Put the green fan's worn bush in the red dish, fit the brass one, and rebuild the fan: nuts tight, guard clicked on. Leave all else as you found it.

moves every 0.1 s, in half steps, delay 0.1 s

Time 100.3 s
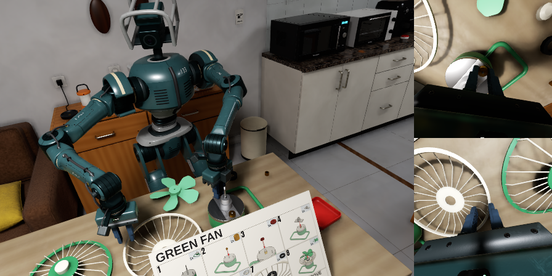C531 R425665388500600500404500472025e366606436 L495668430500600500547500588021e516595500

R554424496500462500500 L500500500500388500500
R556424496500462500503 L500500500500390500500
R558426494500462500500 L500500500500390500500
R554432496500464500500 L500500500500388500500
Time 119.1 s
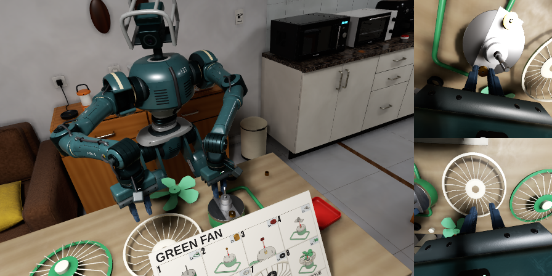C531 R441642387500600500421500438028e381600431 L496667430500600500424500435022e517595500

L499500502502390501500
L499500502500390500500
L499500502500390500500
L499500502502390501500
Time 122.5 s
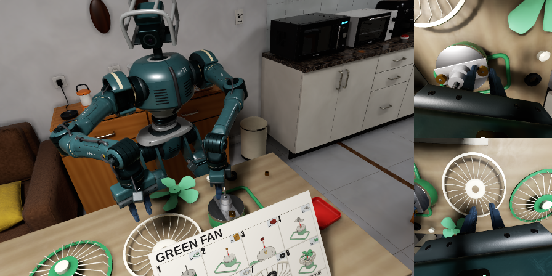C531 R441642387500600500421500438028e381600431 L496667430500600500517500598028e518599500

L500500500500612500500
L500500500500612500500
L500500500500610500500
L500500500500602500472
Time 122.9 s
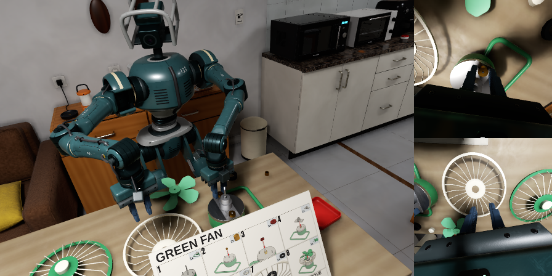C531 R441642387500600500421500438028e381600431 L495667430500600500584500554028e518599500

L500500500500564500500
L500500500500514500500
L500500500500454500500
L500500500500410500500
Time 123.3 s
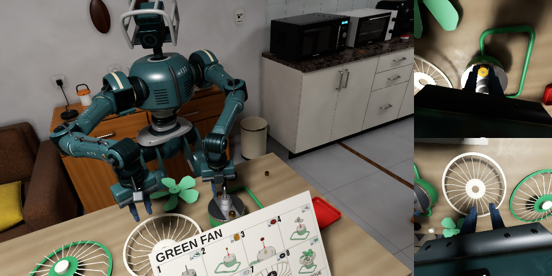C531 R441642387500600500421500438028e381600431 L496667430500600500600500510022e518600501

L500500500500392500500
L500500500500390500500e497488498
L500500500500390500500
L500500500500388500500
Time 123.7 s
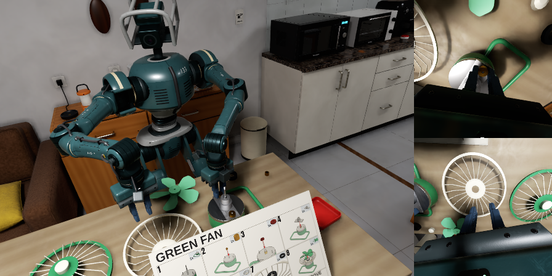C531 R441643387500600500421500438028e381600431 L496667430500600500559500580022e518598500

L500500500500388500500
L500500500500388500500
L500500500500390500500
L500500500500390500500
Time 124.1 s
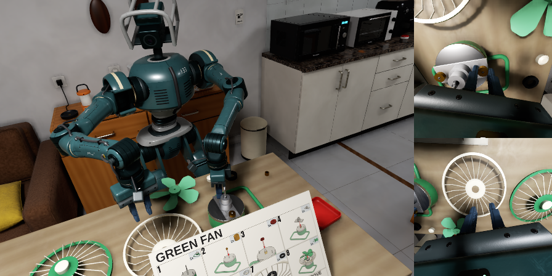C531 R441642387500600500421500438028e381600431 L495667430500600500490500600022e518598500

L500500500500388500500
L500500500500388500500
L500500500500390500500
L499500502500390500500
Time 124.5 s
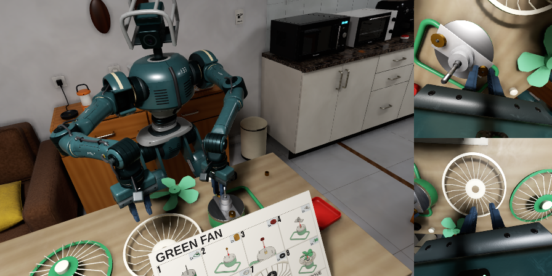C531 R441642387500600500421500438028e381600431 L496667430500600500420500560022e517597500

L499500502500388500500
L499500502500388500500
L499500502500388500500
L499500502500388500500
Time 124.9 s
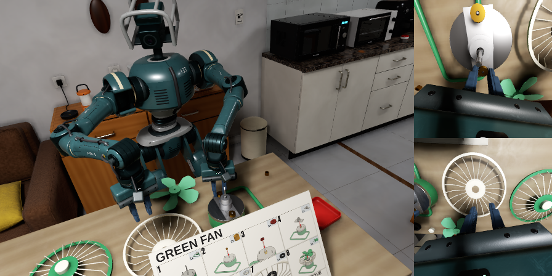C531 R441642387500600500421500438028e381600431 L496667430500600500402500482022e517596500

L499500502502390501500
L499500502502390501500e492490497
L499500502500388500500
L499498502500388500500
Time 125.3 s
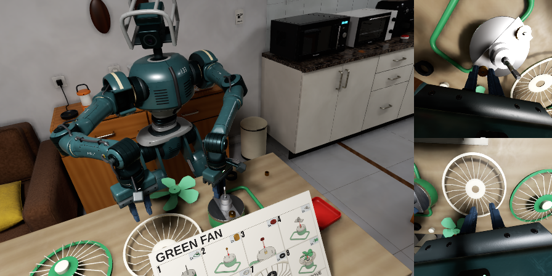C531 R441642387500600500421500438028e381599431 L496667430500600500457500410022e516594500

L499498502502390501500
L500496500500390500500
L500496500501390498500
L500496500500396500500
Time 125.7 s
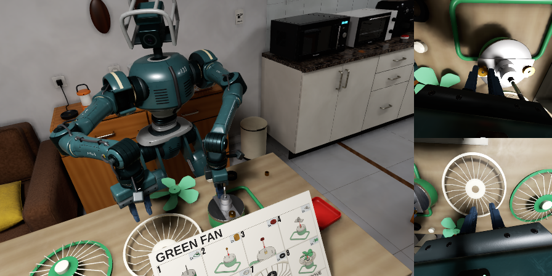C531 R441643387500600500421500438028e381600431 L496667430500600500537500407022e516592500

L500498500500434500500
L500498500500476500500
hold
hold
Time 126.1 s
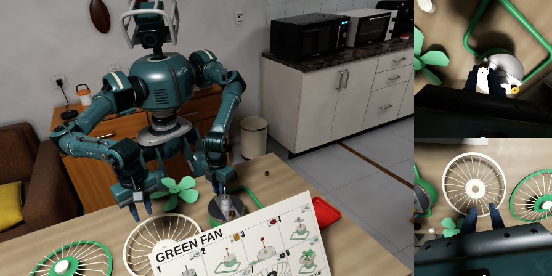C531 R441642387500600500421500438028e381600431 L496666430500600500570500429022e515591500

R500500500500546500500 L500464500
R500500500500592500500 L506436502500502500500
R500500500500610500500 L539452512500516500500
R500500500500612500500e501496498 L570492524502530501500
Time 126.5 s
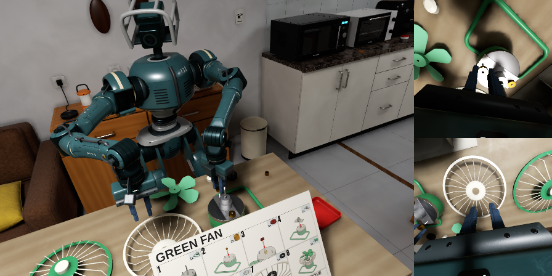C531 R441642387500600500405500467028e381600431 L496659430500600500570500428022e516587500

R500502500502612501500 L586516529502536501500
R500500500500612500500 L588526531500538500500
R500500500500612500500 L586532529500538500500
R508500503500604500500 L586536529500538500500
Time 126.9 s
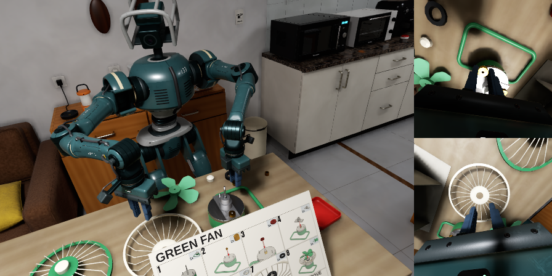C531 R441643387500600500412500548028e381600431 L513660436500600500550500413022e529587507

R543508513500574500500 L583538530500538500500
R582514526500540500500e555500492 L583538530500538500500
R601516533500524500500 L582542528500538500500
R601516533500520500500 L580548527500538500500
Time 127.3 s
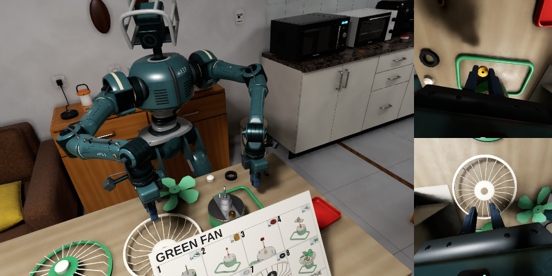C531 R450644390500600500452500588028e387602430 L531668442499600500523500403022e540591513

R599520532500520500500 L572554525501538498500
R599520532500520500500 L561558522500536497500
R599520532498520499500 L537548514498522499500
R598522534498520499500 L512532504
